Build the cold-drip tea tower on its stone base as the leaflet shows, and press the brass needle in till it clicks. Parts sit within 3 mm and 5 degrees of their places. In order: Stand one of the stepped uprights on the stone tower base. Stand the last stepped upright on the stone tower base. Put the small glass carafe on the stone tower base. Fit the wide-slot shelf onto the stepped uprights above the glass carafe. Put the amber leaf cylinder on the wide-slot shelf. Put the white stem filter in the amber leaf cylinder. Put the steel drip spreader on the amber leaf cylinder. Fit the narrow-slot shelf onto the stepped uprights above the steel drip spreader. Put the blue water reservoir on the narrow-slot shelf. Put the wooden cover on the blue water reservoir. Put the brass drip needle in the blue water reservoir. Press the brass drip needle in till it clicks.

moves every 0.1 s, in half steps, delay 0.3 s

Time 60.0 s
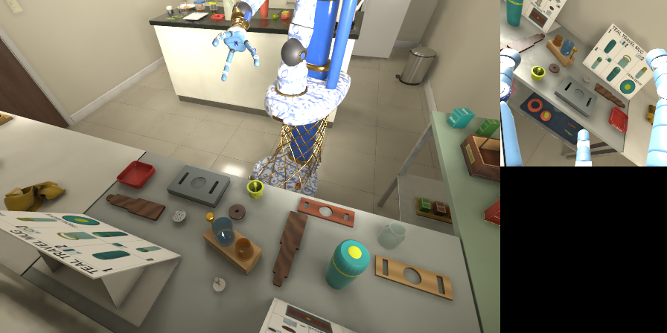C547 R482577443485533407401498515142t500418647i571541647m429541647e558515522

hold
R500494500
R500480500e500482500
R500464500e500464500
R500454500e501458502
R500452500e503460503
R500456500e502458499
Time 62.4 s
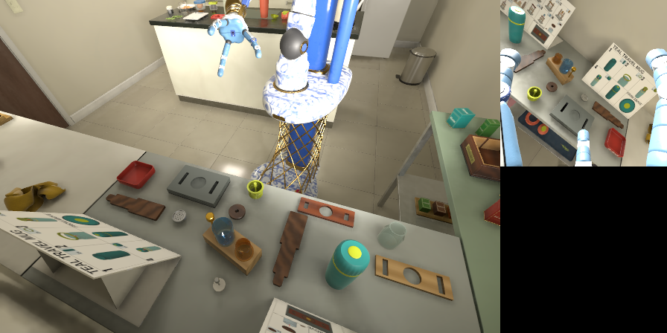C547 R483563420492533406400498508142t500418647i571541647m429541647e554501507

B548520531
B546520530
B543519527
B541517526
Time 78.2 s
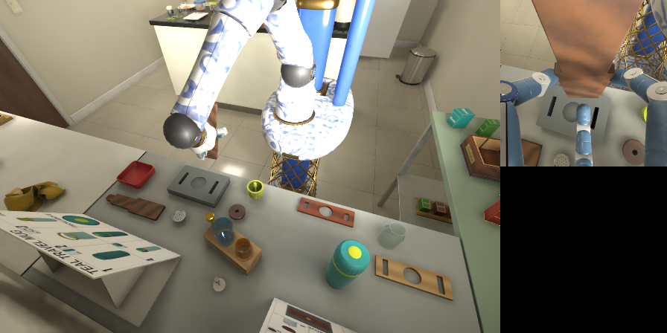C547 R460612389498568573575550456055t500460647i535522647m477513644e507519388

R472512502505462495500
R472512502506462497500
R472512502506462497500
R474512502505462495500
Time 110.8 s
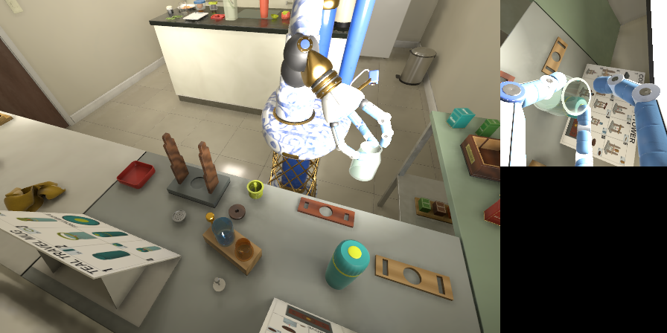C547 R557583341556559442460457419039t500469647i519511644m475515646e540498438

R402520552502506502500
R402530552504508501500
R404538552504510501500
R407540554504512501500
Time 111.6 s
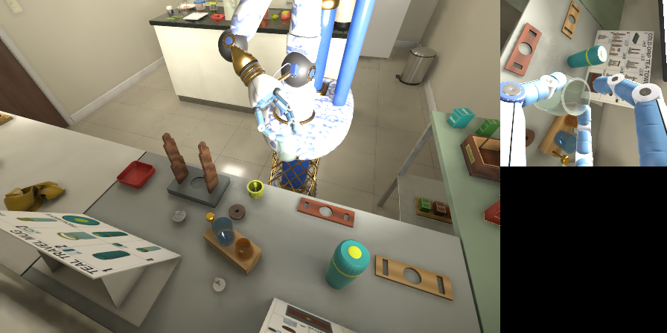C547 R516589364549560437452459423039t500469647i519511644m475515646e537498438

R405498558506518501500
R405484558506520501500
R407470556504522501500
R409458554502524502500
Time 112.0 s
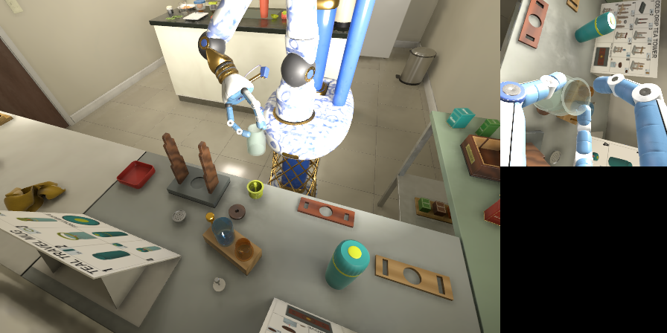C547 R496593376541562433443460428039t500469647i519511644m475515646e528499433

R410450551502526502500
R412448547502530502500
R413450545502534500500
R420464536502536500500
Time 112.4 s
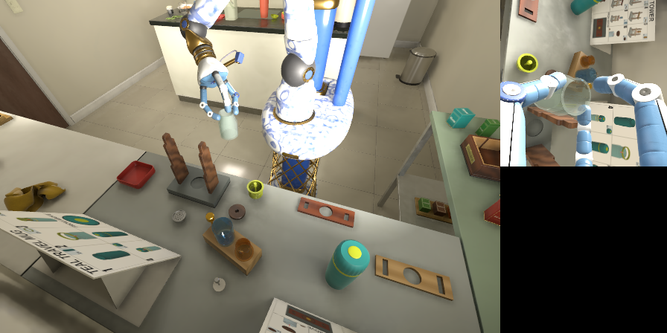C547 R476586388529564429432461438039t500469647i519511644m475515646e524499433

R430488522500538500500
R443520510498540500500
R453554497498540498500
R465582485498538498500
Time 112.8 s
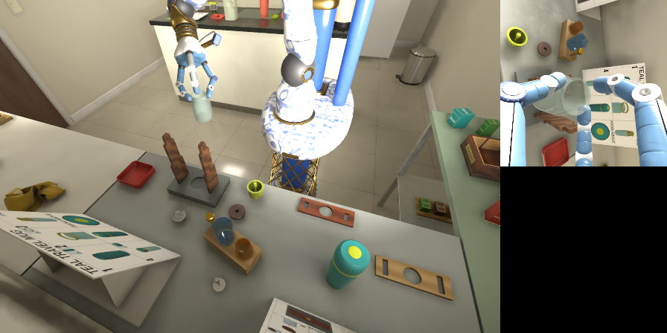C547 R459577396513565425420462453039t500469647i519511644m475515646e522499434

R477600477498536500500
R484608474500532498500
R490610473500528498500
R492612473500524498500
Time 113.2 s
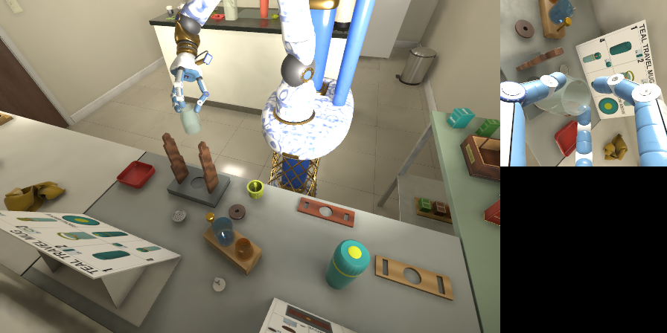C547 R447590396490563423409463482038t500469647i519511644m475515646e518500432

R493612477500520498500
R493608479500516500500
R493598481502512500500
R494582485502508500500
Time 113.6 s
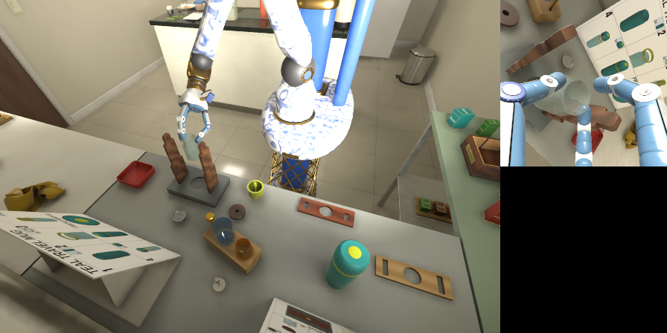C547 R445611391478563426407464498038t500469647i519511644m475515646e504505424

R492566489e447550465
R495544493
hold
hold
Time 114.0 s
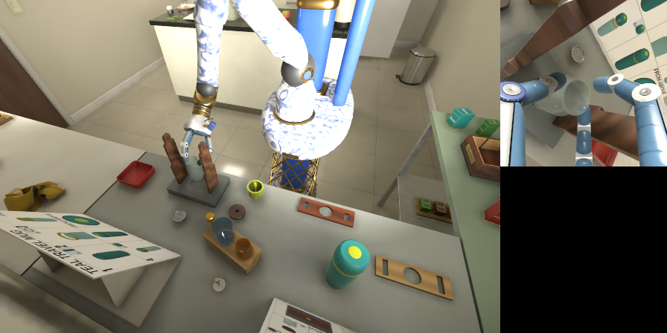C547 R442633386472563428406465506038t500469647i519511644m475515646e487517416

hold
R500500500
R500502500
R500506500500500502500
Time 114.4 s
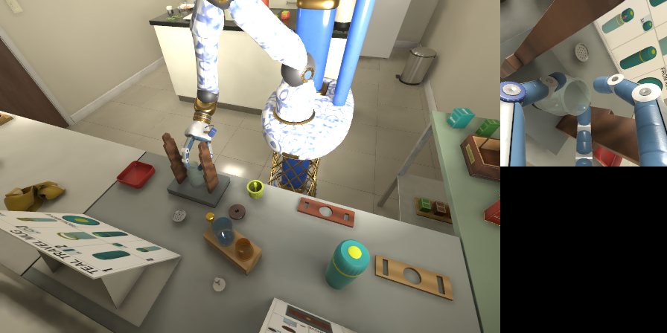C547 R442637386472564428406465506038t500469647i519511644m475515646e482521413

R500508500
R500510500500500502500
R502510502503500504500
R502510500
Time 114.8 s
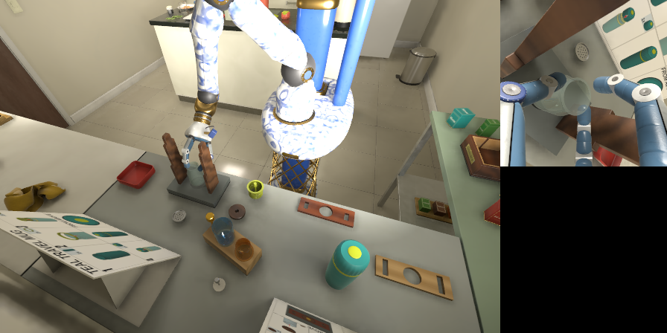C547 R442638386471564428407464506038t500469647i519511644m475515646e482522413

R500510500
R500510500
R500508500
R500508500
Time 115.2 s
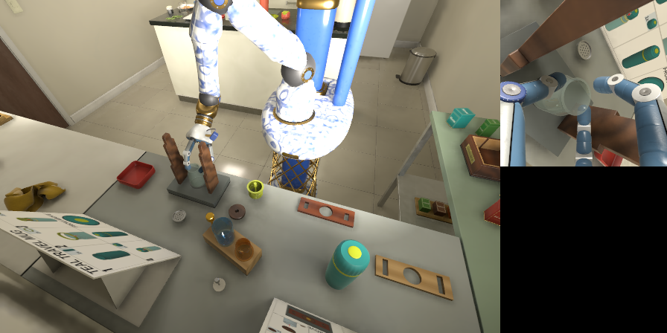C547 R442640386470564429407463506038t500469647i519511644m475515646e480523412

R500510500
R500510500
R500508500
R500498500
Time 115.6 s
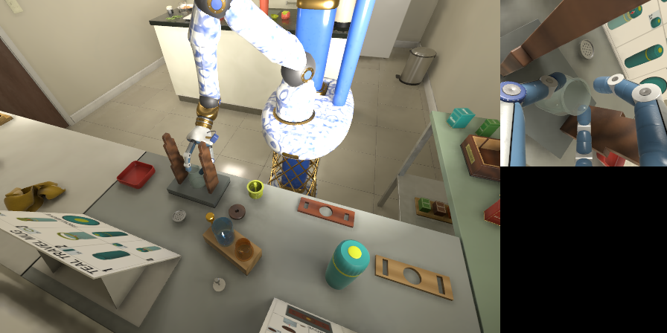C547 R442643386470564429407463506038t500469647i519511644m475515646e479525411

hold
hold
hold
hold
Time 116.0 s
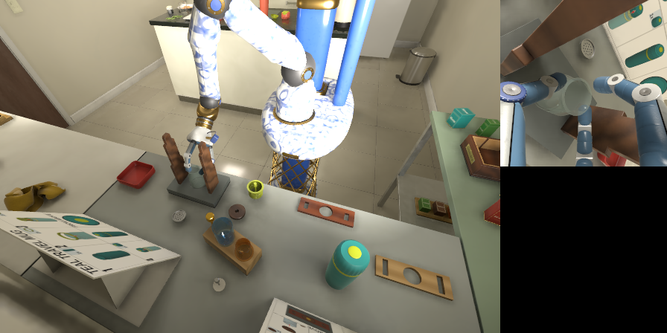C547 R442643386470564429407463506038t500470646i519511644m476516646e478526411

hold
Rt500503499m502496499
Rt500499500m501500500
Ri501501500m499500500
Rt500498500i502501500m498501500
Rt500498500i503502500m498501500
Rt500497500i503502500m497501500
Rt500496500i504502500m497501500
Rt500498500i507504501
Ri507504502m498500500
Ri506504502m498500500
Ri504502501
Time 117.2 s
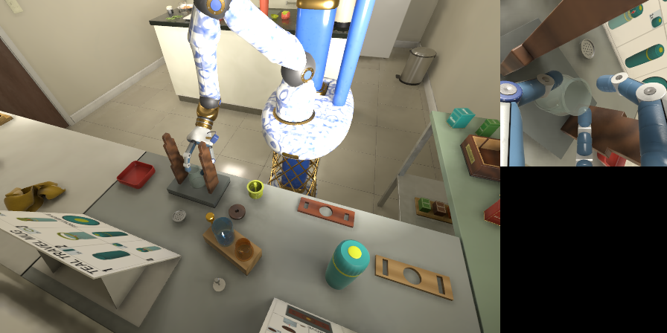C547 R442643386470564429407463506046t500465647i522513644m472518646e478526411

hold
Ri502501500
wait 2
R503480510t500495500i505503500m495502500
R509458519t500489500i510506500m490505500
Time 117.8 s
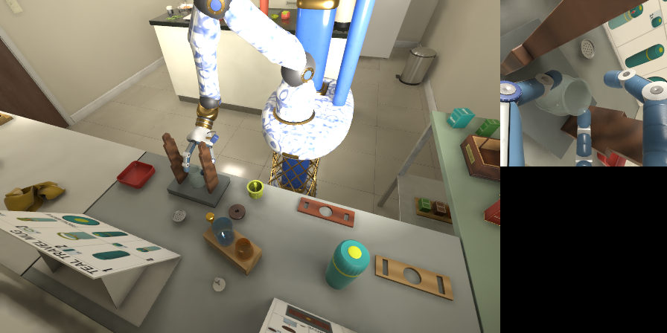C547 R442643386470564429407463506055t500464647i530517646m469518646e478526411

R512442527t500484500i514508500m486508500
R512430529502498500500t500486500i513508500m487508500
R514416526506494499500t500491500m491505500
R518402524510490499500
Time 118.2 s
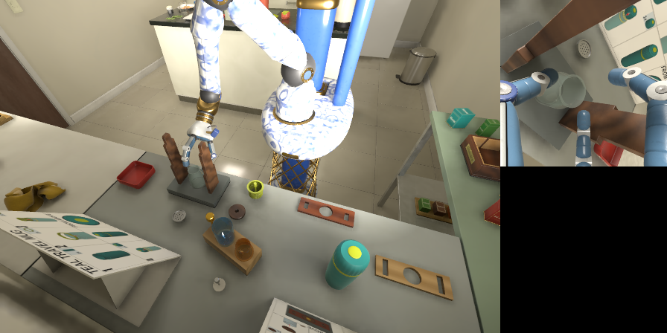C547 R443639388470564429407463506064t500459647i535520646m466520646e481522413

R522394513516484500500i502501500
R525392505518480499500
R531392493520478499500
R538398484522476497500
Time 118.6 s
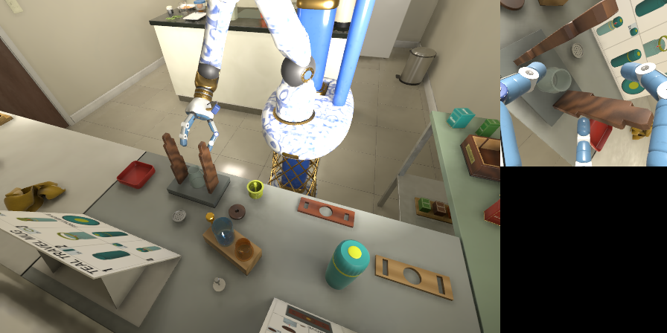C547 R447618394473567431407463499093t500445647i547527646m453527647e499508422

R551408473524472497500
R563426463524470497500
R578454450520470495500
R585484443515472494500
